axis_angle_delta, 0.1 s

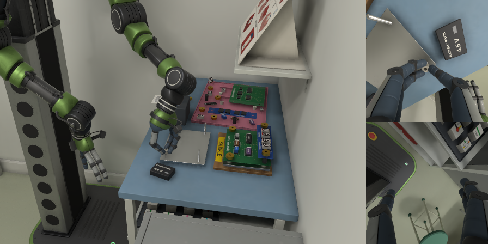R 146 -206 722, 26 -13 -96, 70 -65 28, 126, tips 0 -75 146, 12 74 147, -12 74 147. L 409 -204 847, 4 4 -100, -72 -69 -6, 3, tips 0 11 145, 12 -9 146, -12 -10 146. Base. Camera 598 -1119 1503, -12 85 -51, 99 15 2

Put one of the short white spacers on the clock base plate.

right position: 0.0 0.0 0.0; rotation: -0.81 -0.59 0.00 0.1; index: 0.0 0.0 0.0; middle: 0.0 0.0 0.0
left position: 0.0 0.0 -0.6; rotation: -0.92 -0.38 -0.14 0.1; gripper: 0.0; thumb: 0.0 -0.7 -0.3; index: 0.0 0.5 -0.2; middle: 0.0 0.7 -0.3
